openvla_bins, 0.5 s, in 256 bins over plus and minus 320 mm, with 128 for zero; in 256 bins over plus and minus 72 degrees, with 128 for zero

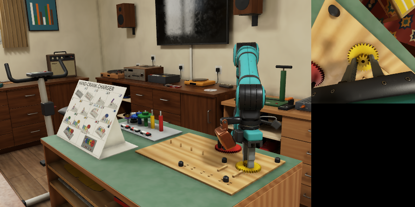R 313 197 973, 4 98 22, 5 21 -98, 33. Camera 446, -4 -98 -22

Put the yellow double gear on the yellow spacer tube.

103 103 159 128 123 127 0
